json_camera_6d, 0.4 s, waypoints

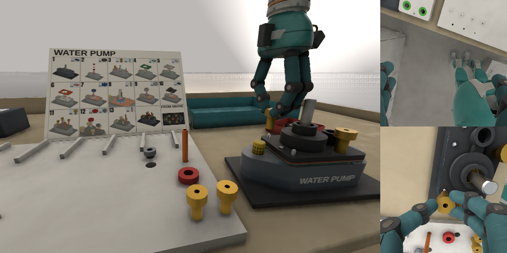R 155 -37 304, 1 95 31, 33 29 -90, 15, tips 0 -16 145, 12 15 146, -12 16 146. L -355 -192 -82, 0 95 31, 88 -15 46, 126, tips 0 75 145, 12 -74 147, -12 -74 147. Base. Head -29 18. Camera 190, 0 -95 -31
{"right": {"position": [0.155, -0.037, 0.304], "rotation": [0.943, -0.108, 0.316, 0.334, 0.289, -0.897], "gripper": 0.015, "thumb": [0.000, -0.016, 0.145], "index": [0.012, 0.015, 0.146], "middle": [-0.012, 0.016, 0.146]}, "left": {"position": [-0.355, -0.192, -0.082], "rotation": [-0.480, -0.275, 0.833, 0.877, -0.151, 0.456], "gripper": 0.126, "thumb": [0.000, 0.075, 0.145], "index": [0.012, -0.074, 0.147], "middle": [-0.012, -0.074, 0.147]}, "base": [0.000, 0.000, 0.000], "head": [-0.499, 0.319]}

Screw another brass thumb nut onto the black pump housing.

{"right": {"position": [0.154, -0.032, 0.305], "rotation": [0.943, -0.108, 0.315, 0.333, 0.291, -0.897], "gripper": 0.001, "thumb": [0.000, -0.001, 0.139], "index": [0.012, 0.005, 0.142], "middle": [-0.012, 0.004, 0.142]}, "left": {"position": [-0.355, -0.192, -0.083], "rotation": [-0.480, -0.275, 0.833, 0.877, -0.152, 0.456], "gripper": 0.126, "thumb": [0.000, 0.075, 0.145], "index": [0.012, -0.074, 0.147], "middle": [-0.012, -0.074, 0.147]}, "base": [0.000, 0.000, 0.000], "head": [-0.496, 0.317]}
